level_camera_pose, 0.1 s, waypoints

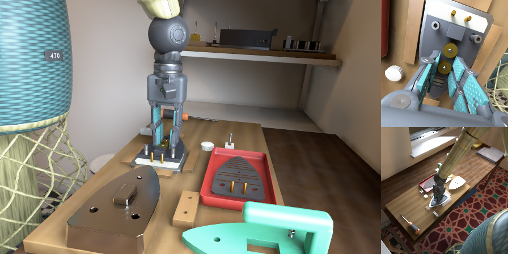R -45 222 592, 0 100 0, -99 0 17, 26. Camera 280, 2 31 95, 100 -5 0
R489555398500600500401500517026

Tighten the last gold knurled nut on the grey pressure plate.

R491556405500600499401500516026
